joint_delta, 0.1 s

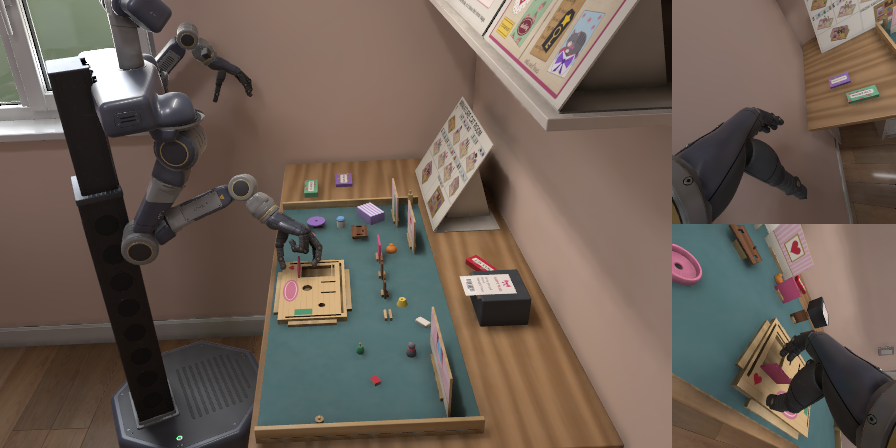R joints 29 -26 -17 136 -31 -71 -2, 300 -334 854, -10 -39 -91, 92 -38 6, 64, tips 15 7 125, 24 86 125, 6 86 125, -10 41 64, -21 39 59. L joints 91 76 -48 119 83 -98 19, 367 368 1090, 0 0 -100, -100 0 0, 96, tips 15 12 123, 21 -106 124, 4 -106 125, -13 -107 122, -28 -104 102. Torso joints 560. Base. Camera -133 -1566 1697, 35 80 -49, 90 -42 -4

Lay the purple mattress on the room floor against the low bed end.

R500504497505499491498501t500500500i500500500m500500500r500500501l501500500 B500500500
